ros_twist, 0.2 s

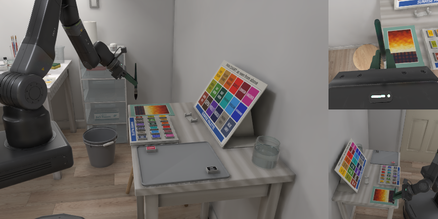R 565 170 918, 66 -30 -68, -42 -91 0, 13. Base. Camera 2 -936 1292, 51 77 -39, 83 -55 2

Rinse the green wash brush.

twist: {linear: {x: 0.011, y: -0.062, z: 0.008}, angular: {x: 0.00, y: 0.00, z: -0.02}}
gripper: {position: 0.007}
cmd_vel: {linear: {x: 0.000, y: 0.000}, angular: {z: 0.00}}
